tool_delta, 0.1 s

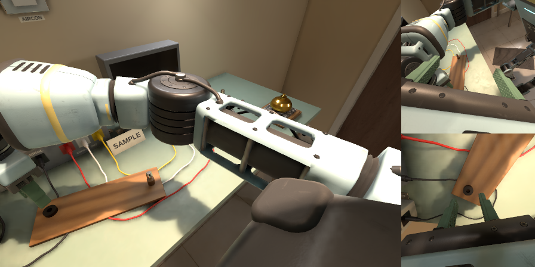R -337 342 213, 0 100 -1, 90 -1 -44, 43. L -284 135 65, 71 51 49, 29 42 -86, 110. Base. Camera 1218, 0 64 77, 100 0 0

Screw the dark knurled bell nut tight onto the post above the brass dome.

R500500503500500500501 L500500500
